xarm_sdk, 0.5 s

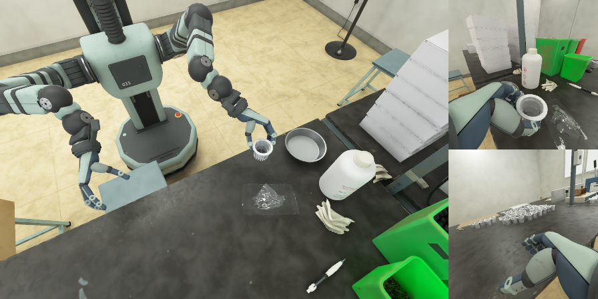R 658 -163 895, 70 52 -50, 60 -80 -1, 76, tips 13 -5 104, 17 84 105, 3 84 105, -11 84 102. L 714 244 893, 73 -22 -65, -28 -96 1, 42, tips 13 -13 105, 18 -68 105, 3 -66 105, -11 -60 102. Camera 968 -20 1428, -46 26 -85, 46 89 1
right.set_servo_cartesian([658.5, -162.8, 895.3, -179.4, -60.3, 36.1])
right.set_gripper_position(802)
right.move_thumb(12.6, -5.0, 104.2)
right.move_index(17.4, 83.7, 105.3)
right.move_middle(3.1, 83.6, 105.2)
right.move_ring(-10.8, 84.0, 102.2)
left.set_servo_cartesian([713.9, 243.9, 892.5, 179.3, -49.4, -16.0])
left.set_gripper_position(440)
left.move_thumb(12.6, -12.6, 104.6)
left.move_index(17.9, -68.0, 105.5)
left.move_middle(2.9, -65.9, 105.3)
left.move_ring(-10.6, -60.4, 102.3)

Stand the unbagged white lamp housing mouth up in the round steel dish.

right.set_servo_cartesian([658.5, -162.6, 895.3, -179.4, -60.3, 36.0])
right.set_gripper_position(806)
right.move_thumb(12.7, -4.9, 104.2)
right.move_index(17.4, 83.1, 105.2)
right.move_middle(3.0, 83.4, 105.2)
right.move_ring(-10.8, 83.8, 102.2)
left.set_servo_cartesian([714.8, 354.7, 887.3, 180.1, -49.5, -8.3])
left.set_gripper_position(283)
left.move_thumb(14.4, -34.1, 100.5)
left.move_index(17.0, -53.2, 103.5)
left.move_middle(3.3, -57.4, 103.3)
left.move_ring(-10.6, -60.3, 102.3)
